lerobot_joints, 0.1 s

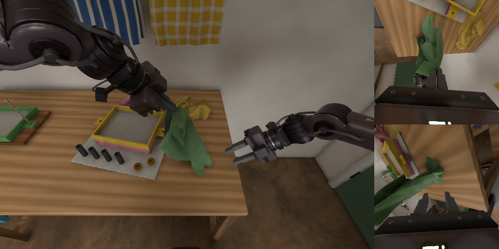R joints 98 72 -113 112 -40 32 -20, 436 -156 115, 0 75 -66, -37 -61 -70, 40. L joints 121 49 -96 119 -59 17 82, 469 43 304, 29 -50 -82, 96 8 29, 2. Torso joints 686. Base. Head 0 47. Camera 134 -1 597, 68 0 -73, 0 -100 0
{"right_j1.pos": 97.6, "right_j2.pos": 72.0, "right_j3.pos": -112.9, "right_j4.pos": 112.4, "right_j5.pos": -40.2, "right_j6.pos": 32.3, "right_j7.pos": -19.6, "right_grip.pos": 37, "left_j1.pos": 121.2, "left_j2.pos": 49.2, "left_j3.pos": -96.0, "left_j4.pos": 119.3, "left_j5.pos": -59.4, "left_j6.pos": 17.0, "left_j7.pos": 81.6, "left_grip.pos": 2, "t1.pos": 686.4, "forward.pos": 0.0, "left.pos": 0.0, "turn_left.pos": 0.0, "pan.pos": 0.0, "tilt.pos": 47.0}

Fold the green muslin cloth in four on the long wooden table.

{"right_j1.pos": 99.9, "right_j2.pos": 69.3, "right_j3.pos": -113.2, "right_j4.pos": 113.4, "right_j5.pos": -44.0, "right_j6.pos": 29.5, "right_j7.pos": -11.1, "right_grip.pos": 37, "left_j1.pos": 120.9, "left_j2.pos": 49.3, "left_j3.pos": -96.3, "left_j4.pos": 118.7, "left_j5.pos": -59.3, "left_j6.pos": 17.0, "left_j7.pos": 80.7, "left_grip.pos": 0, "t1.pos": 685.9, "forward.pos": 0.0, "left.pos": 0.0, "turn_left.pos": 0.0, "pan.pos": 0.0, "tilt.pos": 47.0}
